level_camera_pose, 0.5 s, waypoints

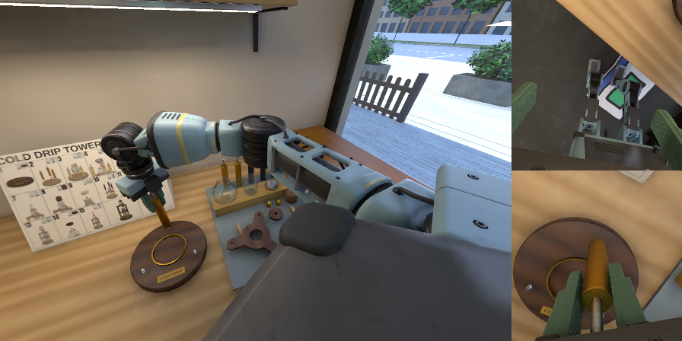R -293 411 364, 0 100 0, 46 0 89, 24. L -278 151 -62, 0 100 0, 64 0 77, 110. Base. Head -50 38. Camera 555, 0 62 79, 100 0 0
R427603341500600500546500589024 L431538234500600500564500577110 B500500500 E500500

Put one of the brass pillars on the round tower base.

R427605341500600500546500589015 E500499
